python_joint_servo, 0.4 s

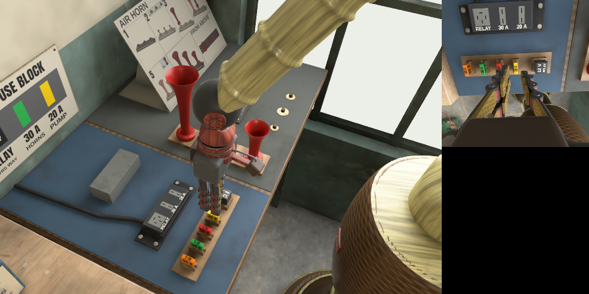R joints -7 8 32 106 0 35 19, 507 59 98, 1 0 -100, -21 -98 0, 22. Torso joints 254. Base. Camera 413 492 762, 13 -66 -74, -97 -22 3
arm.servo_j([-0.122, 0.132, 0.553, 1.842, 0.000, 0.606, 0.336])
arm.gripper.move(0.022)
torso.move(0.254)
base.move(0.000, 0.000, 0.000)

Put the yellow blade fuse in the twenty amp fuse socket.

arm.servo_j([-0.114, 0.195, 0.597, 1.821, 0.015, 0.516, 0.306])
